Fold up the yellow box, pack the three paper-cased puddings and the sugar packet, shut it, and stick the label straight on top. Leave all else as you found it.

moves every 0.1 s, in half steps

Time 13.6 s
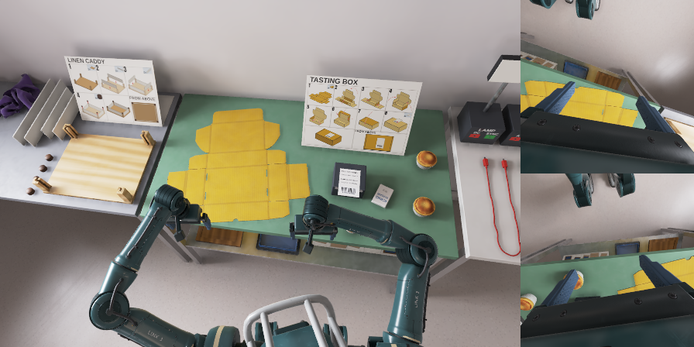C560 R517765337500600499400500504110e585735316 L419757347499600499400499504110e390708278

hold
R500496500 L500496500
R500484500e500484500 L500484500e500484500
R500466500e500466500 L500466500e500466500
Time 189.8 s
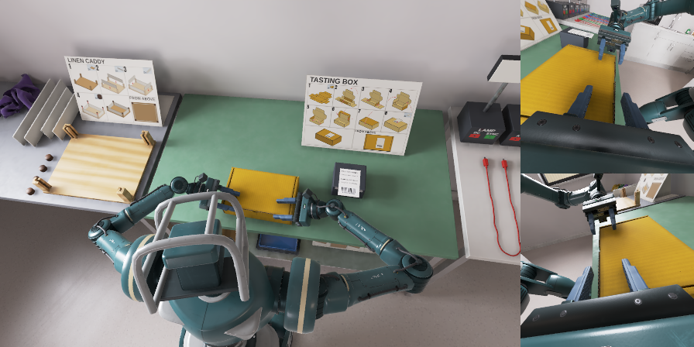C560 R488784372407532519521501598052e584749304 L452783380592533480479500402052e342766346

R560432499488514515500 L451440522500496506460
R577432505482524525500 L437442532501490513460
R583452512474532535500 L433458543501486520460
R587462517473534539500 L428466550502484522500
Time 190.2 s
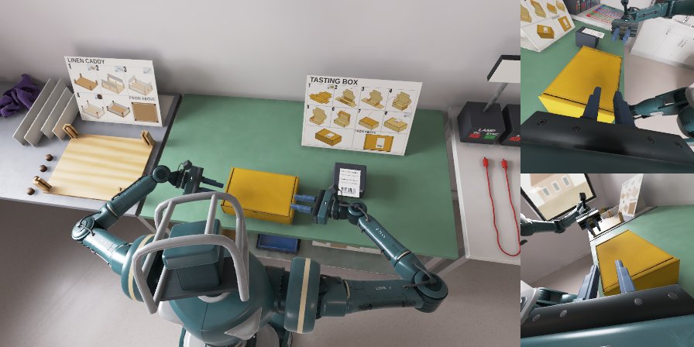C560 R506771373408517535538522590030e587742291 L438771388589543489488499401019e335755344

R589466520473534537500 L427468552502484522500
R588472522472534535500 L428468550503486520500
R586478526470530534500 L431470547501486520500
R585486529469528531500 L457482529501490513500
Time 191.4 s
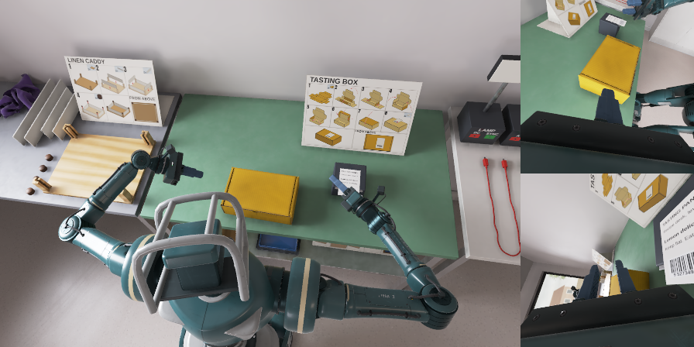C560 R538767392443505582534593518030e588734280 L422764399582557500500500400000e330745342

R453512517479516518500
R458510516481514516500
R463508514484512513500
R473506509488510508500
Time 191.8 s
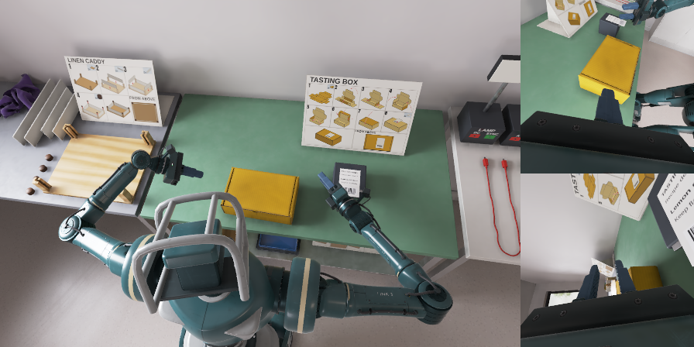C560 R529769395450511586524597502030e588740283 L422764399582557500500500400000e330745342

R481504506493508508500e497518508
R483504506493506508500
R485502507493506506500
R481504506493506506500
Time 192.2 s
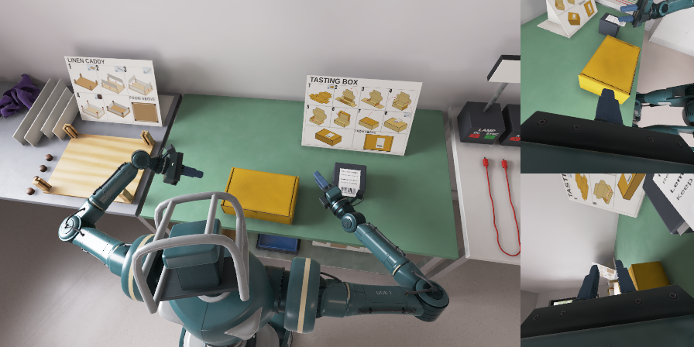C560 R525770396453513588519598496030e587743285 L423764399582557500500500400000e330745342

R483504506493506506500
R485506507491506507500
R480506508490508509500
R465508513484512513500
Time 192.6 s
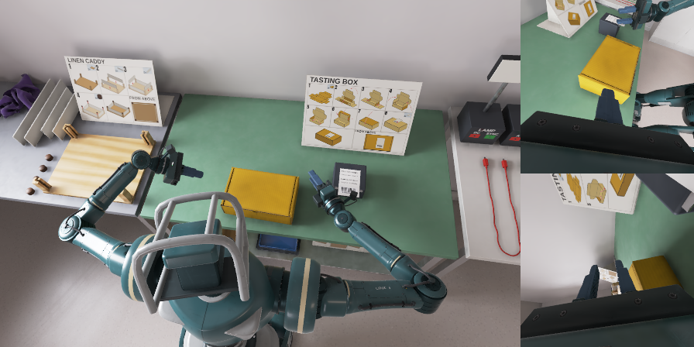C560 R520771398457516589512599488030e587743290 L423764399582557500500500400000e330745342

R451512516479516518500e495492564
R452514514479516516500e493492566
R476508508e495496537
hold
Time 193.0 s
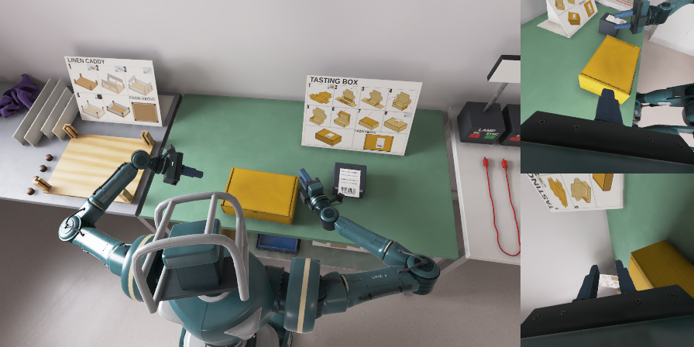C560 R512773401464522590502597477030e586742302 L422765399582557500500500400000e330745342

hold
R500500500
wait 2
B500499498
B498494492
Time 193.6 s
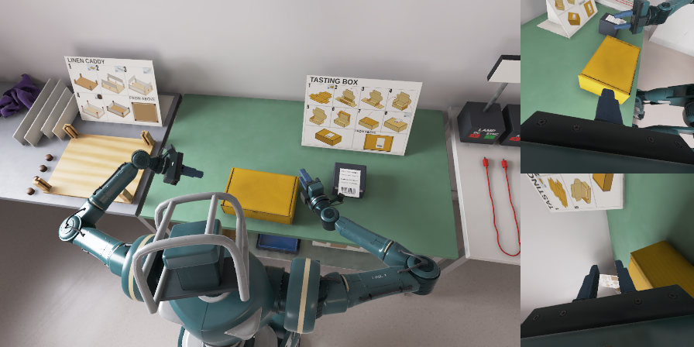C560 R513773401464522590502597477030e586742301 L423764399582557500499500400000e331745342

B495487482
R503500499499500502500 B492480472
B490474464
B488470459
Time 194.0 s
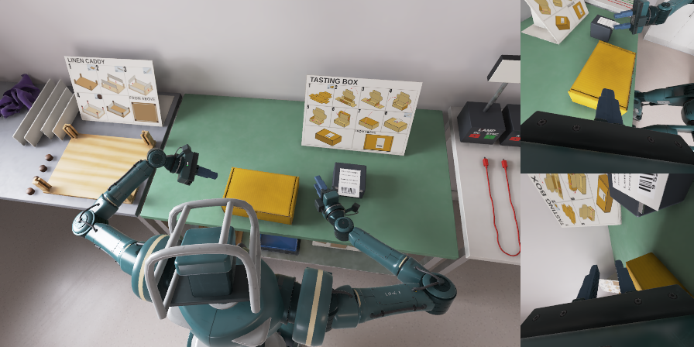C560 R529773391471522593499597476030e594742286 L439765396582557493492500400000e343745347

B488469457
B488470458
B489473462
B491477468
